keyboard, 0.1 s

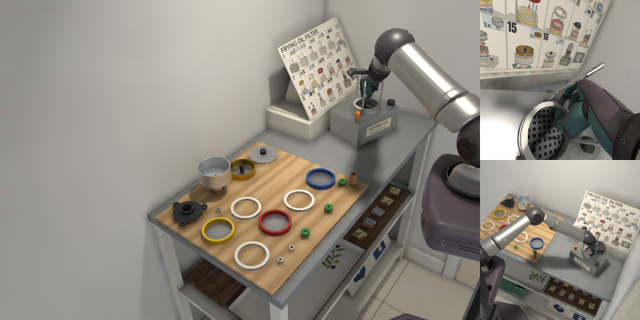R 436 797 1441, 0 100 0, 0 0 100, 1, tips 17 34 106, 19 55 107, 7 45 62, -10 43 56, -22 42 51. Base. Camera 1769, -5 59 81, 100 8 0

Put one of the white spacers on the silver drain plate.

> z8 thumb 0 -2 0 index 0 3 0 middle 0 -1 3 ring 0 -1 2
